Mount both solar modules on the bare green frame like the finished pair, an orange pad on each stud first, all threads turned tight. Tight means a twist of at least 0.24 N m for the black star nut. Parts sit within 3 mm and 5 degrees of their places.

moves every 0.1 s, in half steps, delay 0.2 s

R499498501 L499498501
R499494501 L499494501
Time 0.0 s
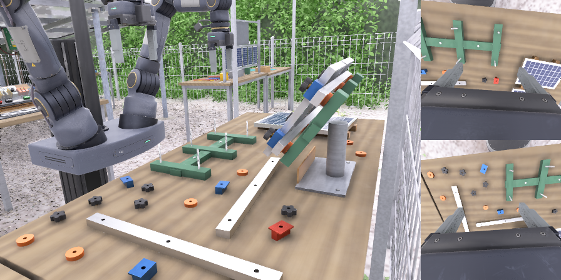C517 R454505444500600500551500586110e377457455 L510520536500600500551500586110e455454592

R499480501e501482499 L497480500e501482499
R497462500e500464500 L497462500e500464500
R496450502e500456500 L497450500e500456500
R497450503e503460500 L497450503e500458500
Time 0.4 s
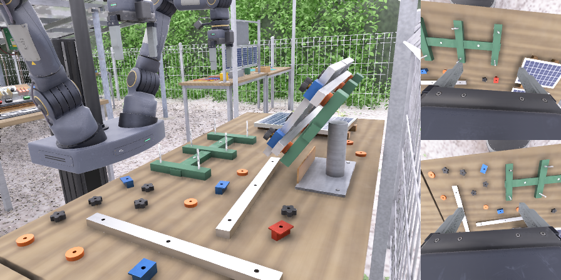C517 R455502444500600500551500586110e378456455 L510517536500600500551500586110e455452592

R499454501e503460500 L499454501e501460499
R499464501e501460499 L499464501e501460499
R499478501e499464499 L499478501e503464497
hold
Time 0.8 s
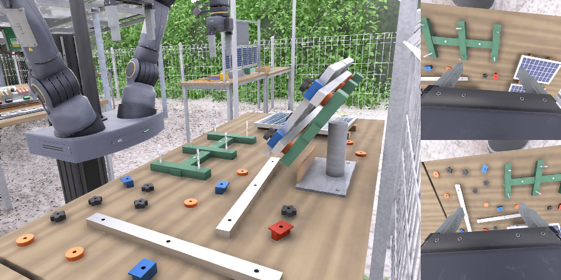C517 R454492444500600500551500586110e378447456 L510507536500600500551500586110e455443592

hold
hold
hold
hold
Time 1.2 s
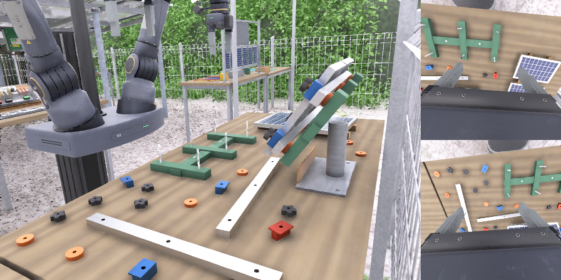C517 R454490444500600500551500586110e377442455 L510506536500600500550500586110e455438592

R492514488500500500460 L499510486500500500460
R489534471500500500460 L501526469500500500460
R482558449500500500460 L503546446500500500460
R477576433 L505562432
R473586425 L506572419499500499460
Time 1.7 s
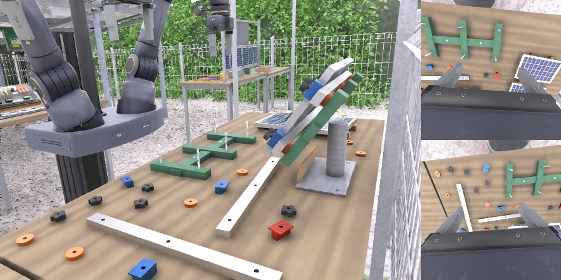C517 R454493442500600500551500586110e377442455 L510507534500600500550500586110e457439589

R472592421499500499460 L507576415499500499462
R472592421499500499463 L507576415
R472592421 L508578413
R472590424 L507576415
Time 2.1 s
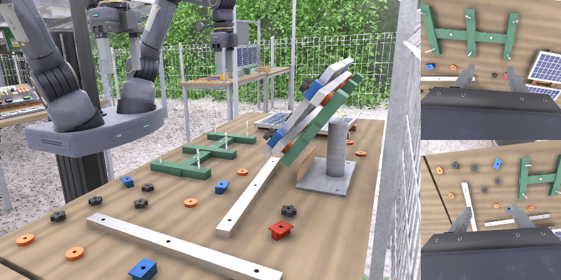C517 R449513425500600500550500586071e375444452 L512524515500600501551500586057e467443576

R472592421e509538449 L507576415
R473590422 L507576415
R473590422500498500500 L508578413
R473590422 L510576415499498499500
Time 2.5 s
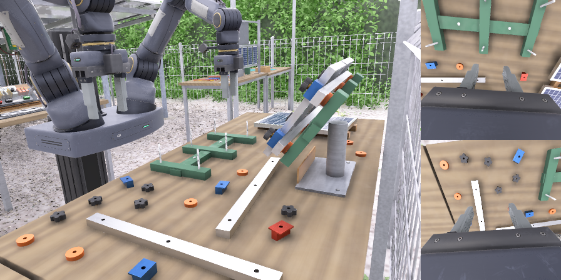C517 R443534407500600500551500586070e377451443 L514541496500600501550500586048e475452557

R473592422 L508576416
R473592422 L508576416
R473590422 L508576416
R475582429 L507568423
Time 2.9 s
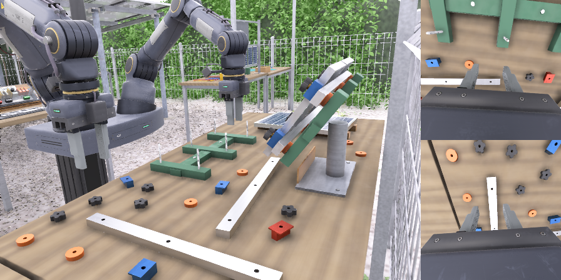C517 R437554389500600501550499587048e380462431 L516559477500600501550499587048e480468539

R477576439 L505562435
R484562456e505560467 L503552455
R490546475e502546477 L502538477
R497522494 L503520494
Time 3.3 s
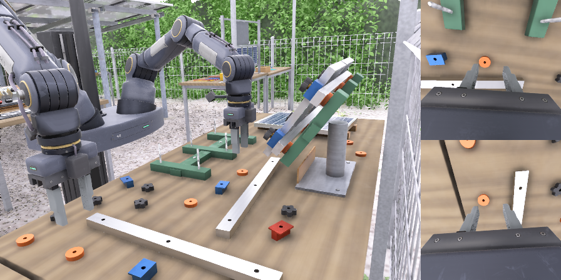C517 R433572374500600501550499587048e383477421 L518573461500600501550499587048e481489524

R499506501 L501506501
L500500503
hold
hold
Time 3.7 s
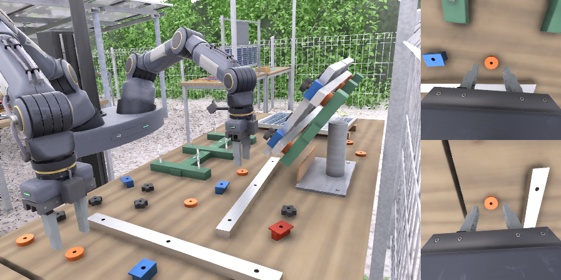C517 R431581369500600501550500587048e383483418 L518580456500600500550500587048e481496520

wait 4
R500496506 L497496506
hold
R499496504
L499498504
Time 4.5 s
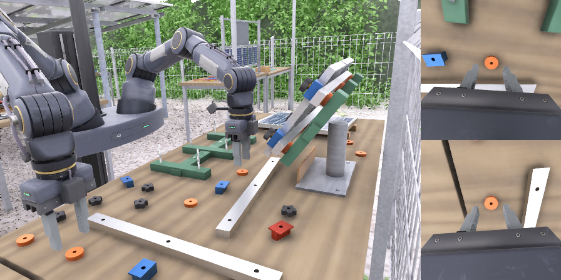C517 R431581369500600500550500587048e383483418 L518580456500600500550500587048e481495520

hold
hold
R500508503 L500508503
R501520501 L500522503
R500528500 L499532504
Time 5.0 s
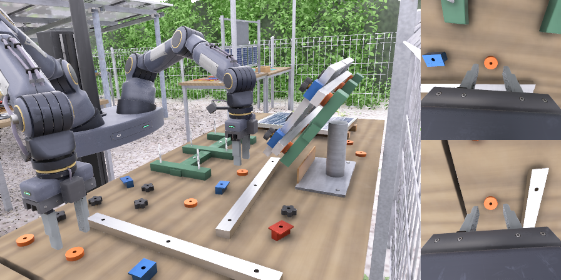C517 R431580369500600500550500587048e383482418 L518580456500600500550500587048e481495521

R500532500 L499532504
R499526501 L500526503
R499518504499500499460 L499520501500500500460
R499508504499500499460 L499508501500500500460
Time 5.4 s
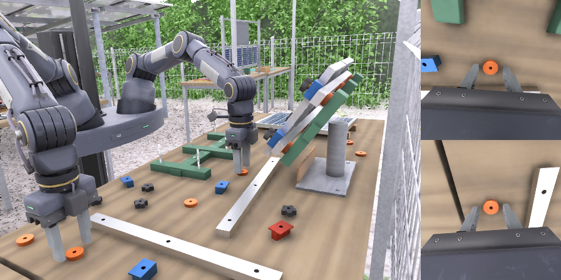C517 R431586369500600501550500587048e384486416 L518586456500600500550500587048e481499520

R497500503500500500460 L499500504500500500460
hold
R500498503500500500463 L499498504500500500463
hold
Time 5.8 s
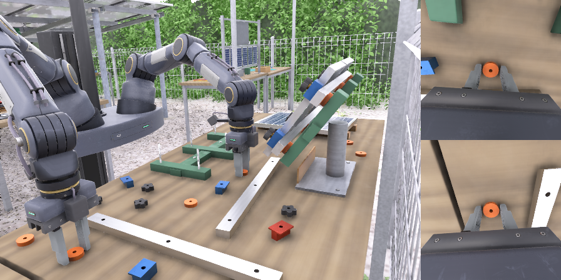C517 R431589369500600500550500587031e384487416 L518589456500600501550500587031e482501519

R502496504
R503484508 L499482510
R509468517 L500464524
R526460545 L502454558
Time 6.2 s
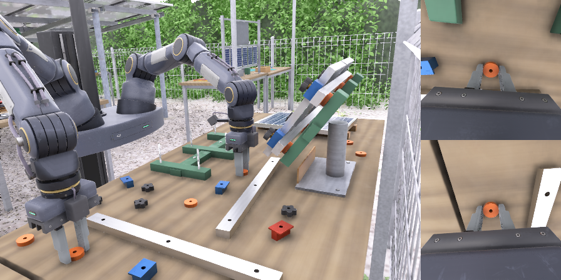C517 R431589369500600500550500587030e384487416 L518589457500600501550499587031e482501519

R548458575 L505452593
R560460592 L507452614
R562460596 L505452620
R562462596e527464527 L502452620
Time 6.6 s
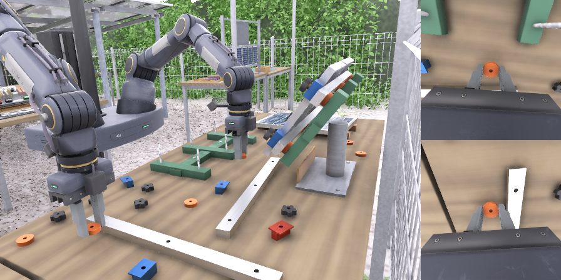C517 R437582378500600500550500587030e386479420 L519581468500600500550500587031e484485528

R563460597e528468525 L498452622
R563460597e533472527 L485456621
R565460599e535472529 L472460620
R562462599e538478529 L462462619
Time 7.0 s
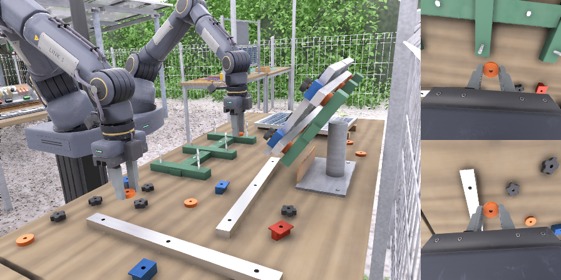C517 R452573401500600500550500587030e392470426 L519569497500600500550500587031e484466547

R560462595e538482529 L459464617
R563460597e541484529 L458464618
R560462595e542488528 L459466614
R560462595e545490530 L460466607
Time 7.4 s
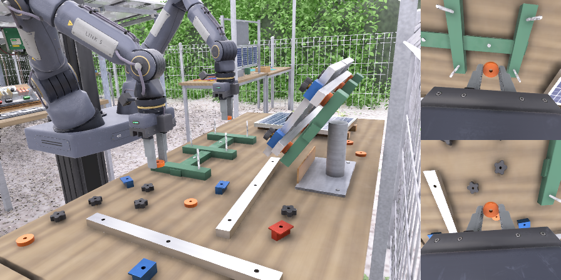C517 R466564423500600500550500587030e399464433 L511561523500600500550500587031e477451567

R562462596e547494532 L464470600
R557464586e545498530 L474486574
R549472574e542500528 L483502546
R537488555e535504521 L491508522500500500500
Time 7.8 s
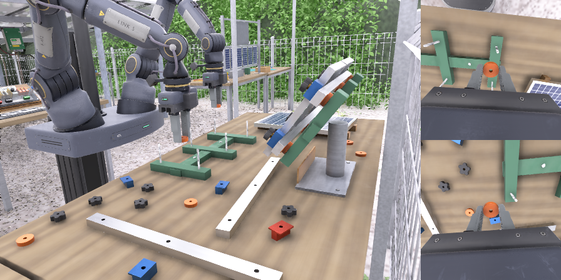C517 R478557441500600500550500587030e409461440 L503555543500600500550500587031e465442586

R523502537e527508511 L496506507
R509506519e516508503
R500502506
R497502500
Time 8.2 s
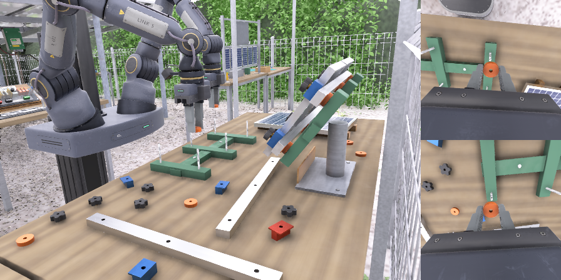C517 R487554455500600500550500587030e416462445 L501556549500600500550500587031e463441589

hold
hold
hold
hold
hold
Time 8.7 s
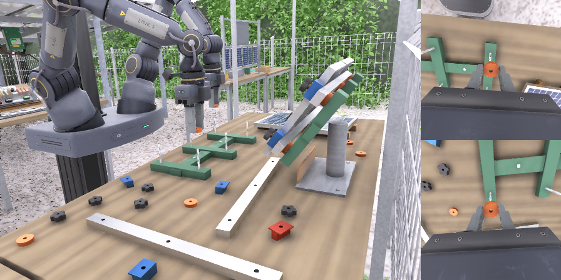C517 R487555455500600500550500587030e417462445 L501556549500600500550500587031e463441589

hold
hold
hold
R497500500 L499500499
R496500499 L497500497
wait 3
R501516501499500501500 L499514501
R503534500 L497530503
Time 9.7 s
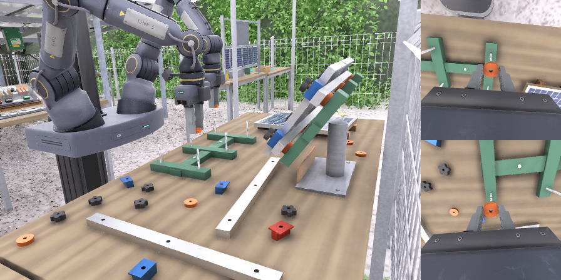C517 R487555454500600500550500587030e416462445 L501556549500600500550500587031e463441589

R501542499 L499536501
R497538500 L497534500
R496530502 L496528502
R497522500 L496522502
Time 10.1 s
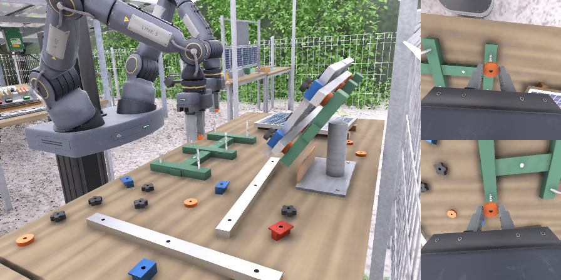C517 R487561454499600500550501587030e419465445 L501562549500600500550500587031e467443586

R499520501 L499518501
R499518501 L500518500
hold
L497502500
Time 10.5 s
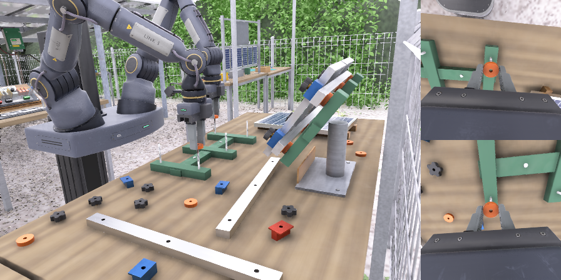C517 R487567454500600500550500587030e421467444 L501567549500600500550500587031e470445584

R497498500
hold
R499502501 L499502501
R499516501 L499516501
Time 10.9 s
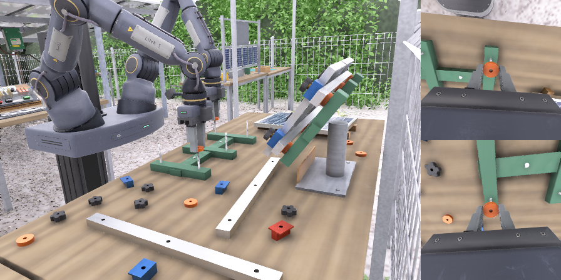C517 R487569454500600500550500587030e422468444 L501569549500600500550500587031e471445583

R499534501 L499534501
R497550500 L499550499
R499556499 L499554499
R497544500e515528489 L499542501
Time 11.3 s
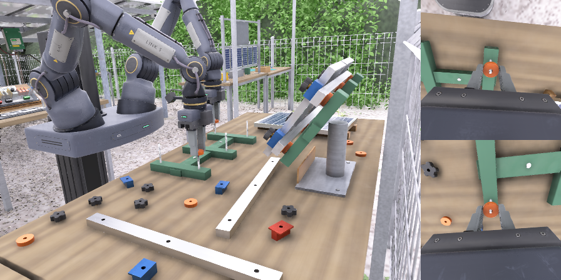C517 R487573455499600500550500587030e424470444 L501573549500600500550500587031e474447580

R497528500500500500512 L499528501500500500511e523520486
R499512501 L497512500e514512496
R499504501
hold
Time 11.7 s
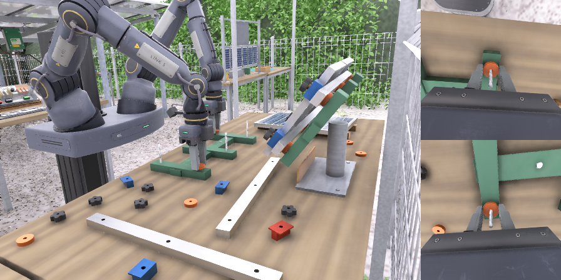C517 R487582454499600500550500587030e427475442 L501582549500600500550500587031e480452575

hold
hold
R497494500499500499506 L500496500500500500506
R497478500 L504480498500502500500
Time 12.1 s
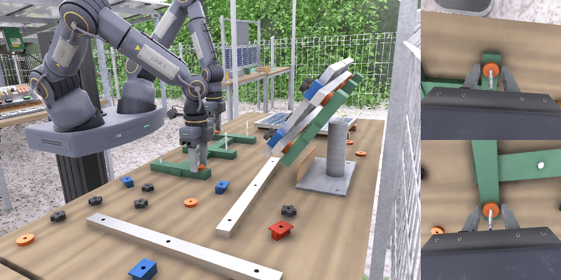C517 R487583454499600500550500587042e427476442 L501583549500600500550500587042e481453575

R499456501 L517462493500504500500
R499426501 L548454479500508500500
R494404497 L580454465500514500500
R472414477 L597454458500518500500
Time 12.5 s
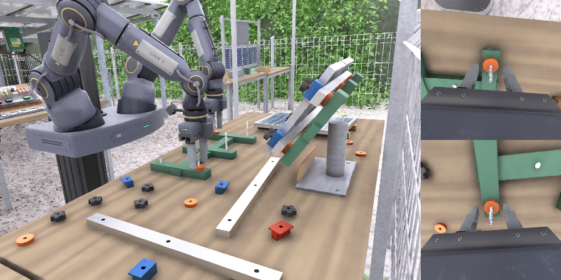C517 R487578454500600499550501587048e425473443 L503579548500600500551500586048e479451578

R444436458 L604452454500520500500
R422466437 L602452452499520499500
R409488428e421480474 L604458454499518499500
R404498424 L611472460501514499500
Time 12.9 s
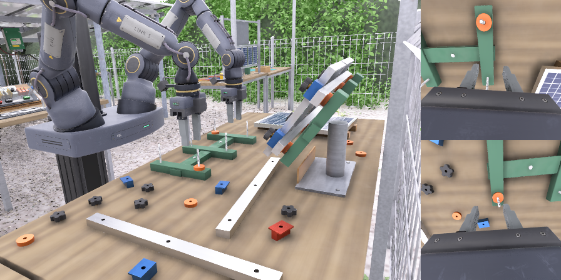C517 R481561450500600499550501587048e414462443 L523569539499600500562500579048e483455578

R404500424 L616488467501510499500
R406500426 L609506477499506499500
R407498427 L596520487
R404498427 L576522493500500497500
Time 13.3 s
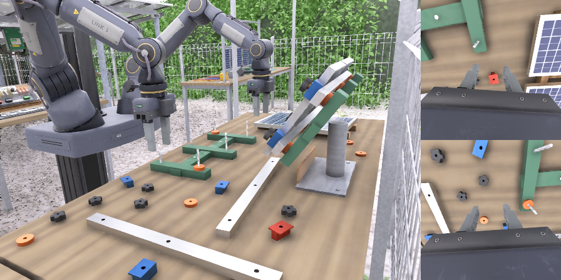C517 R464559435500600499550501587048e396457439 L544563531499600501570500572048e493466572

R404498427 L552514496
R406498426 L528506499
R406498426 L510502501
R404498424e453504495 L503500500
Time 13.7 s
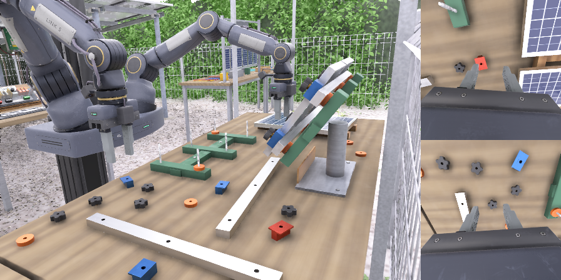C517 R441559416500600499550500587048e381454439 L565567529499600500571500570048e501481566

R407498427
R406498426500500500500
R406502426
R414518434
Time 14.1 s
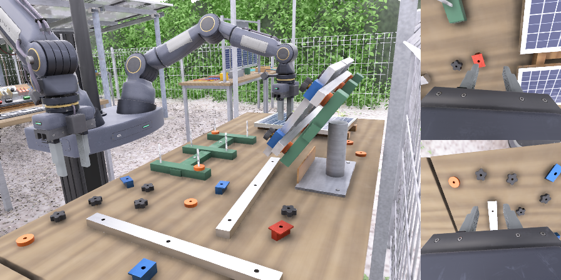C517 R421559399500600499550500587048e371454439 L566567528500600500571500570048e502482566

R425536443
R456562465
R487580491
R500574503
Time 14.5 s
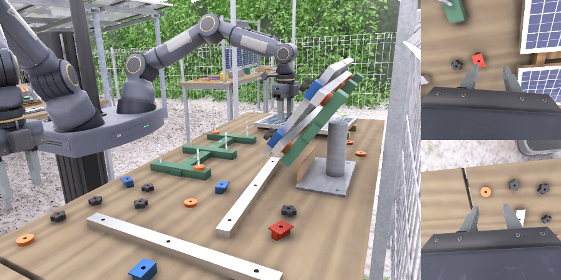C517 R402563383500600500550500587048e365458435 L566567528500600500571500571048e502482566

R502550504
R500526503
R499508501
R499500501
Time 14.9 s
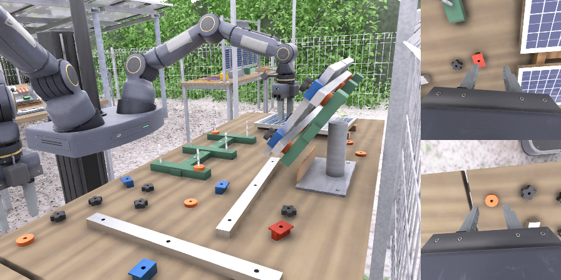C517 R400577382500600500550500587048e367466428 L566567528500600500571500571048e502482566

hold
hold
R500498503
hold
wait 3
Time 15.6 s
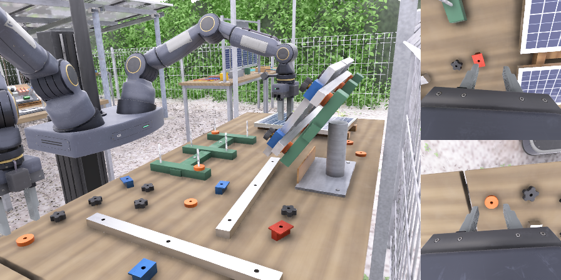C517 R400580382500600500550500587048e367466428 L566567528500600500571500571048e502482566

hold
L499500504
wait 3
R500510503
R499522504
R499530504e499524483
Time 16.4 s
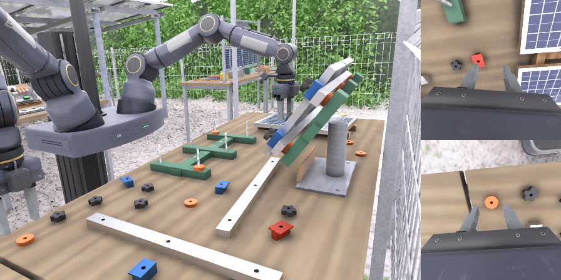C517 R400580382500600500550500587048e367466428 L566567528500600500571500571048e502482566

R497532503501500501500
R497528503
R500518503500500500460
R500508503499500499460
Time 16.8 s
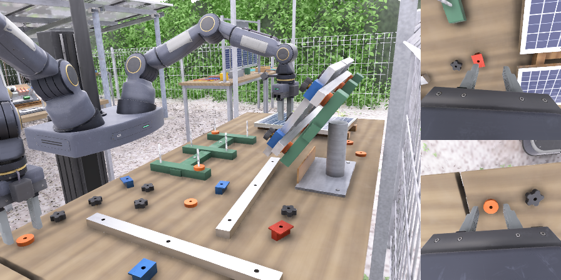C517 R400585382500600500550500587048e367471425 L566567528500600500571500571048e502482566

R499500501499500499460
hold
R499498501500500500466
hold
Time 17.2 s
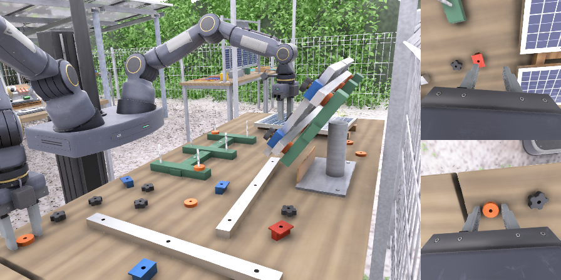C517 R400589383500600500550500587042e367472424 L566567528500600500571500571048e502482566

R500496503
R506482508
R518468516
R543466539
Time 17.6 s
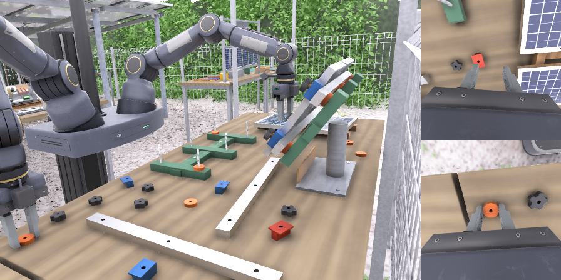C517 R400589383500600500550500587031e367472424 L566567528500600500571500571048e502482566

R570472560
R582474571
R586474575
R587474576
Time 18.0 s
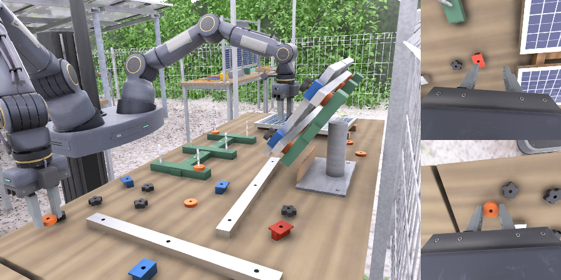C517 R412582392500600500550500587031e372466427 L566567528500600500571500571048e502482566

R590474576
R587474576e545490513
R585474576e543494512
R585474579
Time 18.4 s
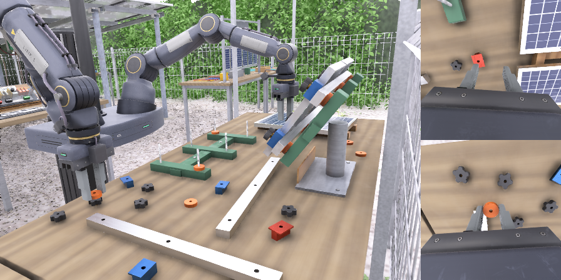C517 R431577409500600500550500587031e382461432 L566567528500600500571500571048e502482566

R584474583
R577474588
R568474591
R560474597
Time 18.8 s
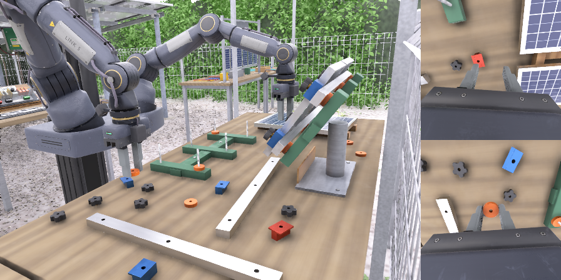C517 R450571427500600500550500587031e392459436 L566567528500600500571500571048e502482566

R555472603
R547472607e540494528
R538474607
R531474609
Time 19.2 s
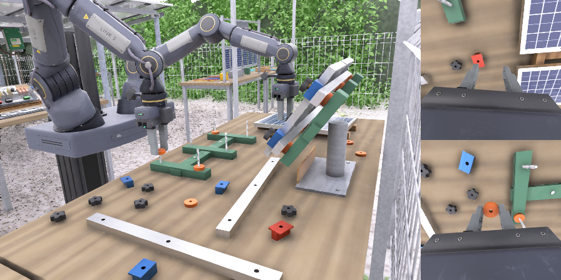C517 R463565449500600500550500587031e402456443 L566567529500600500571500571048e502482566

R527474613
R526474612
R526474612
R526474612
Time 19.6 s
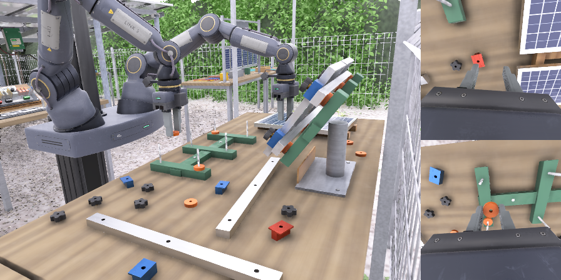C517 R469561470500600500550500587031e410453451 L566567529500600500571500571048e502482566

R525474609e545504543
R524476602
R520482588
R513494566
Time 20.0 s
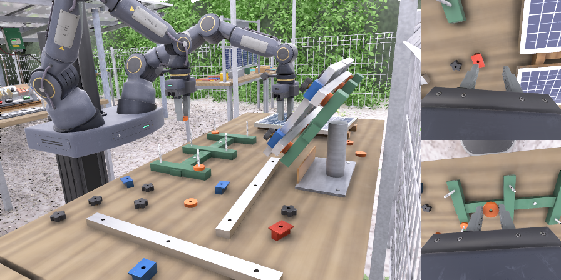C517 R475555495500600500550500587031e419452462 L566567529500600500571500571048e502482566

R508508539
R502510518
hold
R497500500
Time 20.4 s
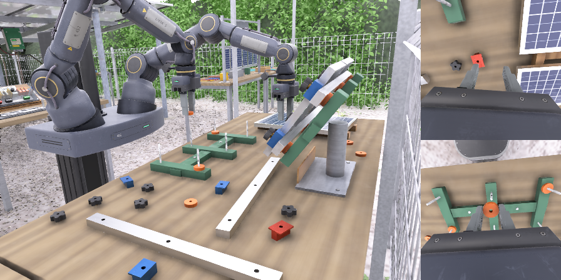C517 R479554511500600500550500587031e426454470 L566567529500600500571500571048e502482566

hold
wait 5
R498516496
R498536496
R497544497
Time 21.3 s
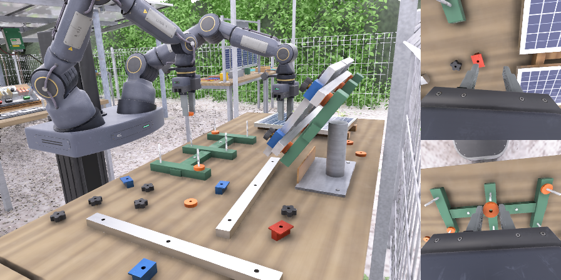C517 R479555511500600500550500587031e426454470 L566567529500600500571500571048e502482566

R499540499
R499532499
R497524500
R497520500
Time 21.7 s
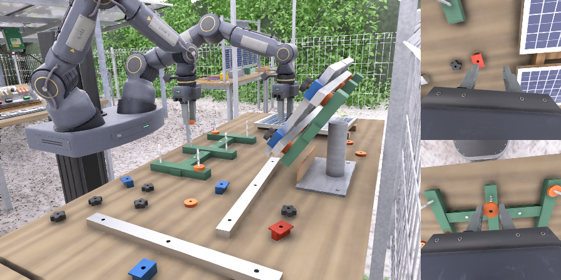C517 R479562510500600500550500587031e430457471 L566567529500600500571500571048e502482566

R497516500
R497508500
R497502500
hold
